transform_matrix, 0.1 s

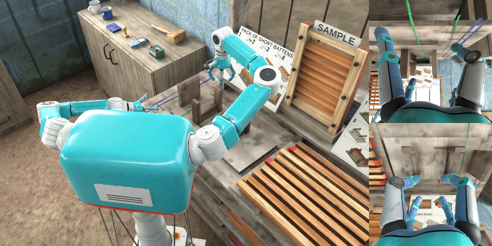R 516 -272 1155, 0 0 -100, 100 3 0, 57, tips 0 -35 123, 35 0 123, 0 35 123, -35 0 123. L 497 94 931, 56 -53 -64, 16 82 -54, 100, tips 0 57 123, 90 0 114, 0 -57 123, -90 0 114. Base. Camera -686 -356 2093, 69 16 -71, 16 -98 -6
right matrix: -0.030 1.000 0.003 0.516 1.000 0.030 0.002 -0.272 0.002 0.003 -1.000 1.155; gripper: 0.057; thumb: 0.000 -0.035 0.123; index: 0.035 0.000 0.123; middle: 0.000 0.035 0.123; ring: -0.035 0.000 0.123
left matrix: -0.813 0.162 0.559 0.497 -0.200 0.824 -0.531 0.094 -0.546 -0.543 -0.638 0.931; gripper: 0.100; thumb: 0.000 0.057 0.123; index: 0.090 0.000 0.114; middle: 0.000 -0.057 0.123; ring: -0.090 0.000 0.114
base: 0.000 0.000 0.000

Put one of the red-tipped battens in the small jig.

right matrix: -0.038 0.999 0.003 0.510 0.999 0.038 0.003 -0.280 0.003 0.003 -1.000 1.137; index: 0.036 0.000 0.123; middle: 0.000 0.036 0.123; ring: -0.036 0.000 0.123
left matrix: -0.813 0.163 0.559 0.496 -0.200 0.824 -0.531 0.094 -0.547 -0.543 -0.637 0.931; thumb: 0.000 0.056 0.123; index: 0.094 0.000 0.110; middle: 0.000 -0.056 0.123; ring: -0.093 0.000 0.111
